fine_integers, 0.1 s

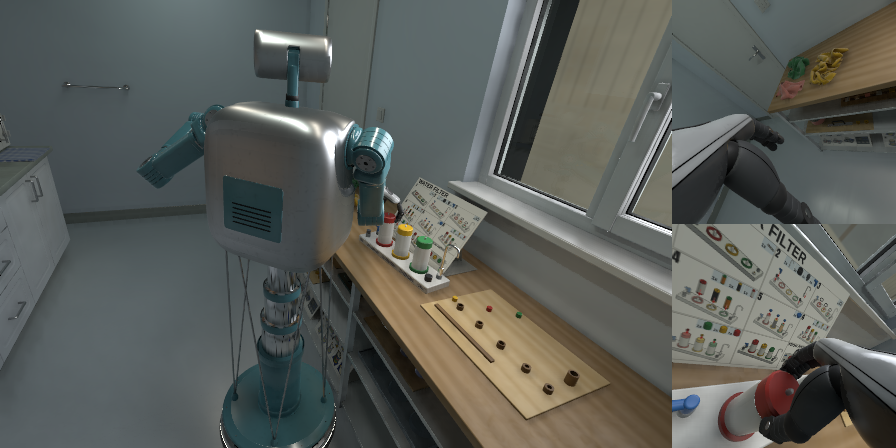R 488 -222 153, -1 0 -100, 11 -99 0, 53, tips 13 13 124, 24 81 125, 6 81 125. L 329 482 281, 0 0 -100, -100 0 0, 96, tips 15 12 123, 21 -106 124, 4 -106 125. Base. Camera -847 -486 741, 85 31 -43, 38 -92 8
48828,-22240,15273,-31353,-1746,147,5271,1344,1326,12390,2370,8060,12524,631,8135,12537,32864,48203,28146,-22211,22215,-1,9600,1514,1196,12310,2121,-10564,12425,411,-10618,12530,0,0,0

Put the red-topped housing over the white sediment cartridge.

48956,-22180,15277,-31292,-2106,123,3926,1398,1575,12391,2368,7968,12528,630,8039,12540,32895,48232,28146,-22214,22221,4,9600,1514,1196,12310,2121,-10564,12425,411,-10618,12530,3,0,0
